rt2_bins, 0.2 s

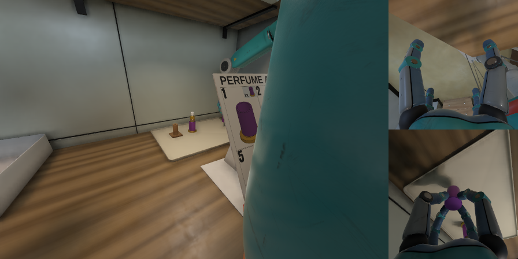R 312 -723 84, 0 -1 -100, 23 97 -1, 26, tips 0 -20 122, 20 0 122, 0 20 122, -20 0 122. L 335 105 165, 0 0 -100, 0 -100 0, 126, tips 0 73 123, 73 0 123, 0 -73 123, -73 0 123. Base. Head -60 23. Camera 123 -80 263, 47 -79 -39, -86 -51 0

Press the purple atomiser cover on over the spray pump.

0 143 145 150 129 129 128 232 128 128 128 128 128 128 128 128 128 128 128 128 128 128 128 128 128 128 0 128 128 128 128 128 128 128 128 128 128 128 128 128 128 128 128 128
